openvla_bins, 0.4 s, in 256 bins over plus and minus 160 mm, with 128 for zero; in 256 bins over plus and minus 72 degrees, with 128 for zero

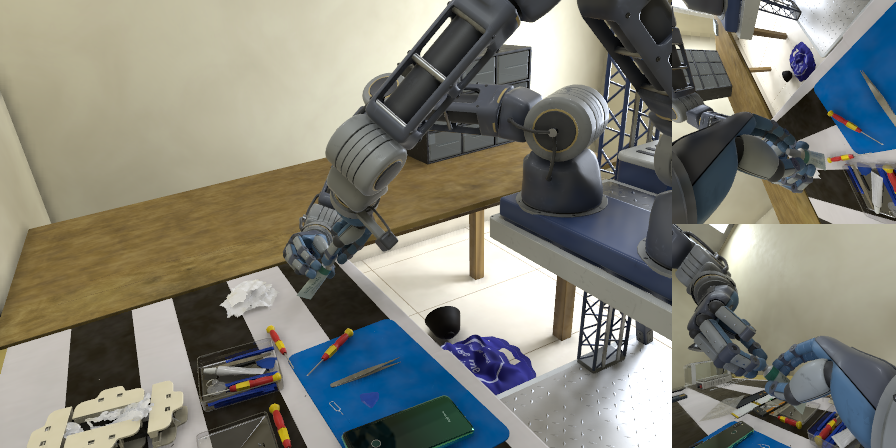R -23 70 795, 40 54 -74, -78 -23 -58, 15, tips 12 26 104, 20 53 105, 5 54 106, -8 36 47. L -2 48 776, -54 72 45, -52 13 -84, 18, tips 13 -24 105, 20 -55 105, 6 -55 105, -8 -34 55. Camera 1225, -11 -90 -42

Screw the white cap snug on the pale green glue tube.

128 128 128 128 128 128 2 128 128 128 128 128 128 128 128 128 128 128 128 128 127 128 171 71 92 58 128 128 128 128 128 128 128 128 128 128 128 128
